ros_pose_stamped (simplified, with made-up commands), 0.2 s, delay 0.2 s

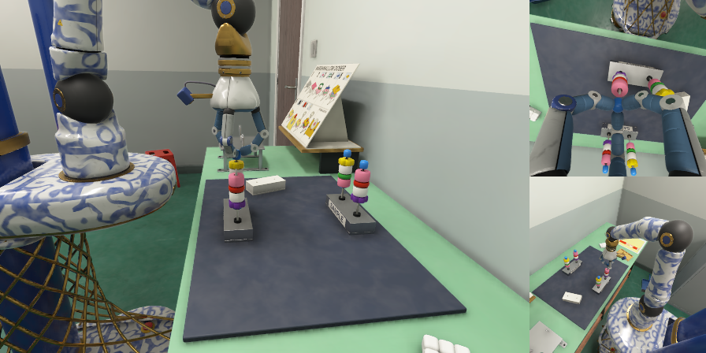R 385 -155 192, 0 0 -100, 35 94 0, 12, tips 0 -14 132, 13 7 132, -12 7 132. Base. Camera 361 -712 353, 14 93 -35, 99 -14 2
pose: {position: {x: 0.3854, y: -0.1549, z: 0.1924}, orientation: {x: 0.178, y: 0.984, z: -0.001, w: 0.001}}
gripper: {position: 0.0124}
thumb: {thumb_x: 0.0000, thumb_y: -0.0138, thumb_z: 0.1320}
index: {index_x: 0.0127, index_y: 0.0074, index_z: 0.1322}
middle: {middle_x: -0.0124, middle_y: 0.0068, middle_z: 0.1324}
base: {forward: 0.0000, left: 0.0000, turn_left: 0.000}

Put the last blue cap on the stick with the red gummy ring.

pose: {position: {x: 0.3889, y: -0.1476, z: 0.1942}, orientation: {x: 0.179, y: 0.984, z: 0.001, w: 0.000}}
gripper: {position: 0.0000}
thumb: {thumb_x: 0.0000, thumb_y: -0.0093, thumb_z: 0.1294}
index: {index_x: 0.0062, index_y: 0.0037, index_z: 0.1278}
middle: {middle_x: -0.0059, middle_y: 0.0032, middle_z: 0.1280}
base: {forward: 0.0000, left: -0.0001, turn_left: 0.000}
